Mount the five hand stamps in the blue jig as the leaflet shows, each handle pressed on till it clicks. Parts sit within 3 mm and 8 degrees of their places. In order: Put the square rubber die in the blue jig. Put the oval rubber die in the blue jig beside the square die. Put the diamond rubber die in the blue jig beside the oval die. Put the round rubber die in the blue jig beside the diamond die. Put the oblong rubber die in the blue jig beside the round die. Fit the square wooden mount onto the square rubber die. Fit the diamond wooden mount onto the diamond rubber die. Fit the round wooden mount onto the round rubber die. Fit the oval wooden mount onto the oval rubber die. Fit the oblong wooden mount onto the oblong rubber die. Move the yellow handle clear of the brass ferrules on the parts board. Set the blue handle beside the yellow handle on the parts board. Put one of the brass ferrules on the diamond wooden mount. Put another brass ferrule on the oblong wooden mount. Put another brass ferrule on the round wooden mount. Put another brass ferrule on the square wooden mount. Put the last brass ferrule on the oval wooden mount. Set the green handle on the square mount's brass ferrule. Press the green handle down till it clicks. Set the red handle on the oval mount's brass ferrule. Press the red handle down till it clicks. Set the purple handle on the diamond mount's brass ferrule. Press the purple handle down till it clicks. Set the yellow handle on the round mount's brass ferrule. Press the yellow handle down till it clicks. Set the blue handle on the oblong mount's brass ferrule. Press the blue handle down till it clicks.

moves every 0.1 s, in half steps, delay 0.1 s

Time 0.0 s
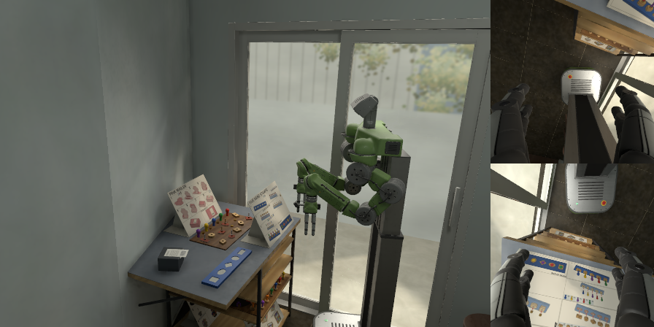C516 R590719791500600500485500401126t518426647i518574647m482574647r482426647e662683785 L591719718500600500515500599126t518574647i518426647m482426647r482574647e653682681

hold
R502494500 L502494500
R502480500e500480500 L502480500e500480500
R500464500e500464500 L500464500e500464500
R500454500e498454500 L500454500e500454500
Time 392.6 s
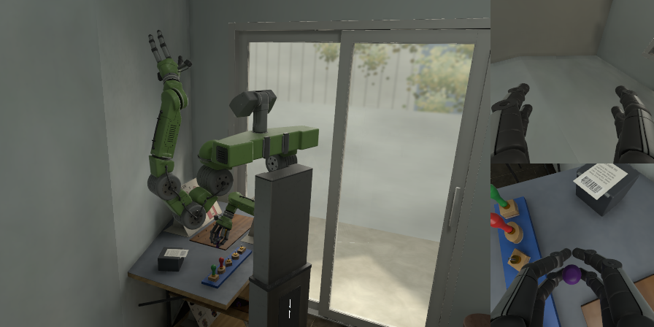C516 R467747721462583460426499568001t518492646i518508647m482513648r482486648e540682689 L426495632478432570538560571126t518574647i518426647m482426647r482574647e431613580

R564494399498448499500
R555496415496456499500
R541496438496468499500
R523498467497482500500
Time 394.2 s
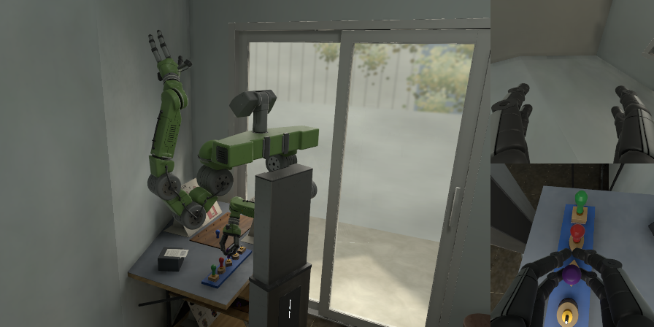C516 R483748696483583446405500530001t518492646i518508647m482513648r482486648e549680679 L426495632478432570538560571126t518574647i518426647m482426647r482574647e431613580

hold
hold
hold
R502504501
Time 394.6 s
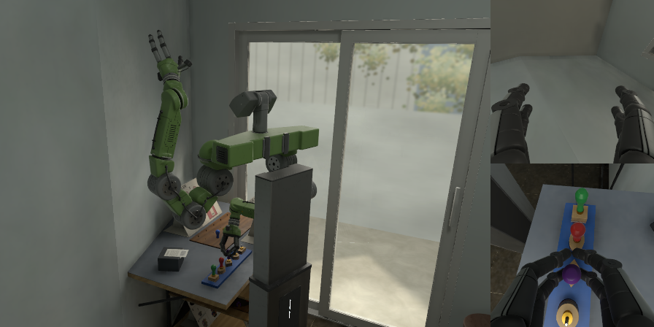C516 R483749696483583447405500530001t518492646i518508647m482513648r482486648e549680679 L427495632478432570538560571126t518574647i518426647m482426647r482574647e431613580

R502508501
R502510501
R503510500
R503506500
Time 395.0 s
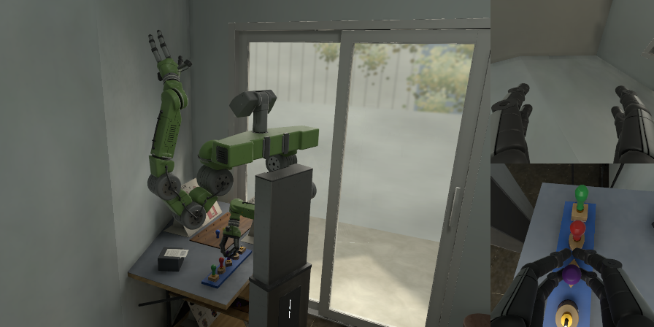C516 R483750696483583446405500530001t518492646i518508647m482513648r482486648e549681679 L427495632478432570538560571126t518574647i518426647m482426647r482574647e431613580

hold
hold
Rm500504499r500495500
Rr500496499
Rm500504499r500496499
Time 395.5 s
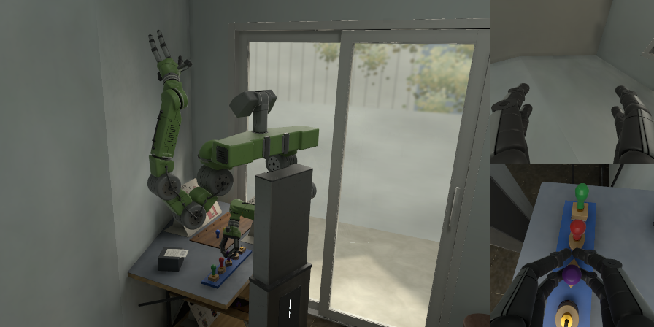C516 R483751696483583447405500530001t518492646i518508647m482513648r482485648e549681679 L427495632478432570538560571126t518574647i518426647m482426647r482574647e431613580

Rm500506500r500495500
Rm500506500r500494500
Rm500506500r500495499
Rm500506500r500495499
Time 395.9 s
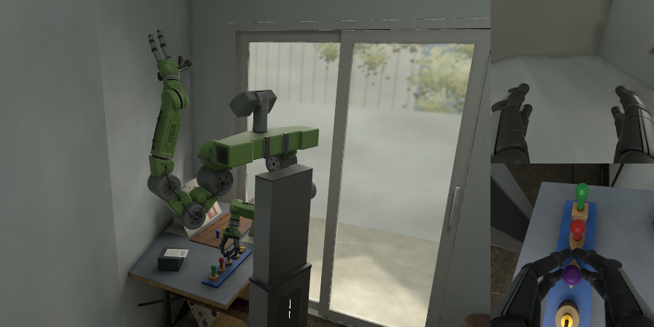C516 R483751696483583447405500530001t518492646i518508647m482520647r482479648e549681679 L427495632478432570538560571126t518574647i518426647m482426647r482574647e431613580

hold
Rr500497500
hold
Rm500501499
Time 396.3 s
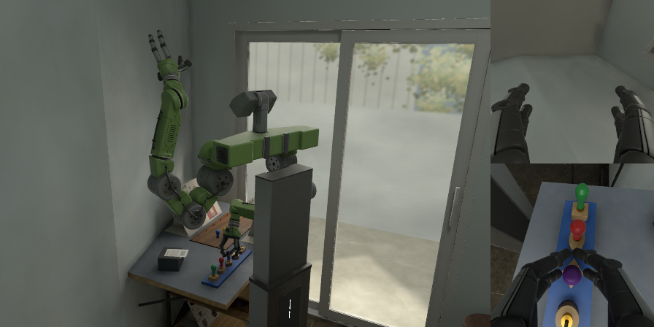C516 R483751696483583447405500530001t518492646i518508647m482525647r482474647e549681679 L427495632478432570538560571126t518574647i518426647m482426647r482574647e431613580

hold
R502496501
R502478501
R503458500
R503448500
R503452500
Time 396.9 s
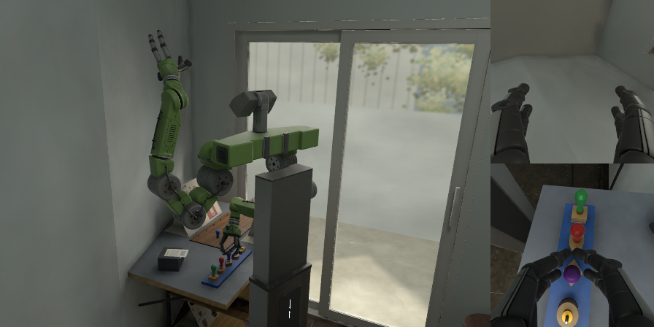C516 R483746696483583447405500531001t518492646i518508647m482526646r482474647e549679679 L426495632478432570538560571126t518574647i518426647m482426647r482574647e431613580

R502470501
hold
R502498501499500502500
hold
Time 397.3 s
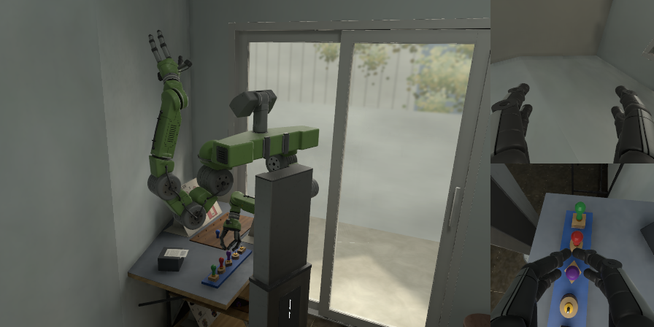C516 R483740696483583447405500530001t518492646i518508647m482526646r482474647e550676678 L427495632478432570538560571126t518574647i518426647m482426647r482574647e431613580

hold
Rm500490500r500510500
Rm500492502r500508501
Rm500492502r500509501
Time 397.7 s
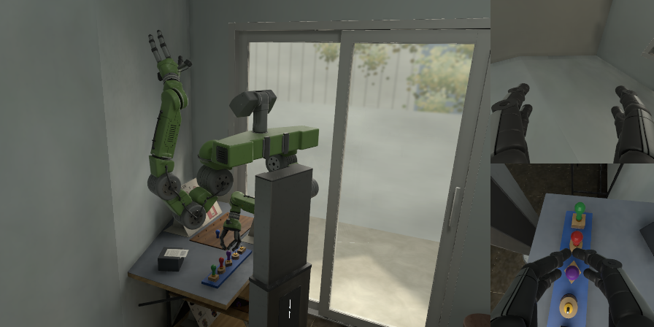C516 R483740696483583447405500531001t518492646i518508647m482524646r482476647e550676678 L427495632478432570538560571126t518574647i518426647m482426647r482574647e431613580

Rm500491500r500510500
Rm500489499r500510499
Rr500508499
hold
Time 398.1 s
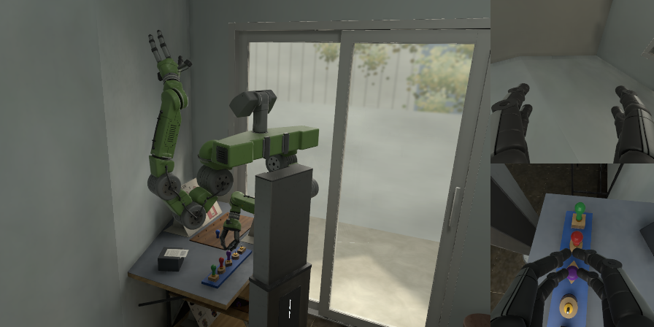C516 R483740696483583446405500531001t518492646i518508647m482513647r482488647e550676678 L427495632478432570538560571126t518574647i518426647m482426647r482574647e431613580

hold
hold
R503508500
R503516500501500498500
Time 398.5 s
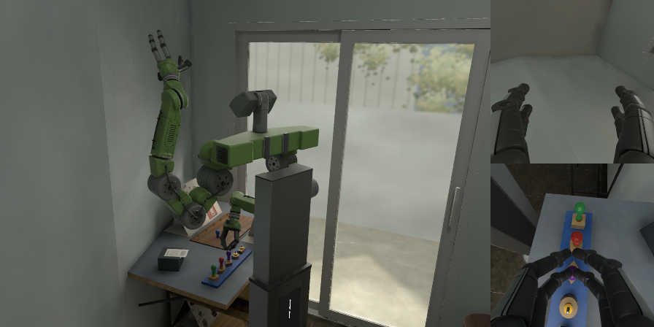C516 R483740696482583447405500531001t518492646i518508647m482508647r482492647e550676678 L427495632478432570538560571126t518574647i518426647m482426647r482574647e431613580

R503516500
R504520498m500499499r500499501
Rm500497498r500497502
R506518500m500496498r500496503
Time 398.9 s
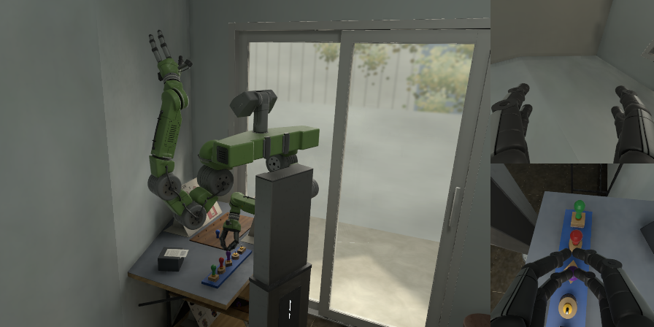C516 R483741696483583448405499531001t518492646i518508647m482510647r482493645e550677678 L427495631478432570538560571126t518574647i518426647m482426647r482574647e431613580

Rm500494497r500497503
Rm500493497r500498503
R504512501m500494498r500499502
R504488501498498499500m500498500r500500501
R505462507498492499500i500501500m500501500r500499500e496492505
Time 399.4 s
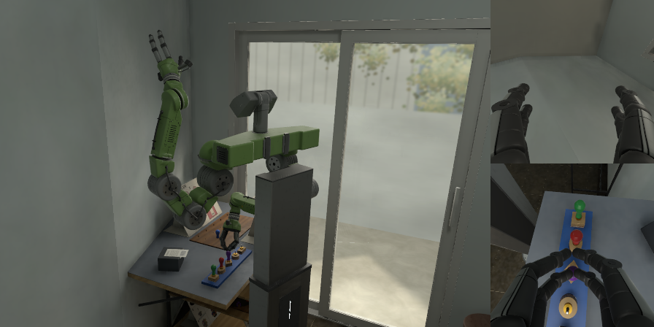C516 R483741696483583448405500531001t518492646i518508647m482509647r482493646e550677678 L427495631478432570538560571126t518574647i518426647m482426647r482574647e431613580

R498460527502472501500t500497500i500504500m500505500r500498499
R493476547506450500500t500491500i500509500m500510500r500491500
R494492556507440498500t500486500i500514500m500514500r500485501
R494500559508438499500t500486500i500514500m500514500r500484501
